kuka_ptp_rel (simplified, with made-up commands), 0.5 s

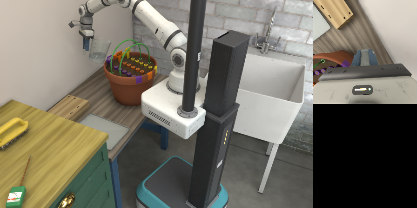R joints -2 55 64 10 59 -80, 761 56 300, 4 15 -99, 97 -23 0, 22. Torso joints 602. Base. Camera -576 920 1046, 52 -60 -61, -75 -67 1

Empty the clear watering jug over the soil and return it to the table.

PTP_REL {A1 -0.11, A2 -9.76, A3 12.08, A4 8.14, A5 -9.10, A6 13.33}
GRIP(0.0)
